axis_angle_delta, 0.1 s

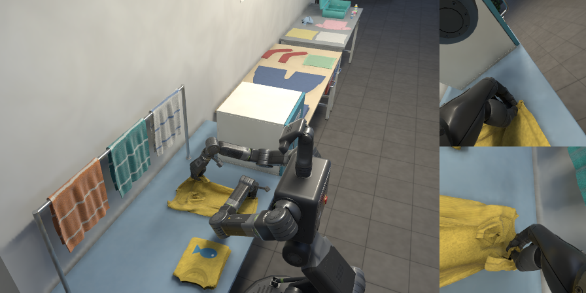R 576 -186 122, 10 -33 -94, 58 78 -21, 0, tips 12 54 118, 22 57 126, 4 61 128, -13 50 122, -28 51 109. L 292 -260 14, 1 -4 -100, -10 99 -4, 0, tips 14 -45 121, 17 -58 125, 4 -57 124, -13 -55 122, -28 -56 109. Base. Camera -182 1198 1439, 34 -74 -58, -91 -41 -2

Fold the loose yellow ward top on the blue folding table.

right position: 0.0 0.0 0.0; thumb: 0.8 2.5 -1.6; index: -0.3 -2.7 -1.3; middle: 0.1 -1.8 -0.9; ring: 0.0 -0.1 0.0; little: 0.0 0.0 0.0
left position: 0.1 0.2 -0.3; rotation: 0.93 0.02 0.36 0.3; thumb: 0.7 -3.2 -2.0; index: 0.3 2.4 -1.1; middle: 0.0 1.0 -0.4; ring: 0.0 0.1 0.0; little: 0.0 0.1 0.0
base: 0.0 0.0 0.0
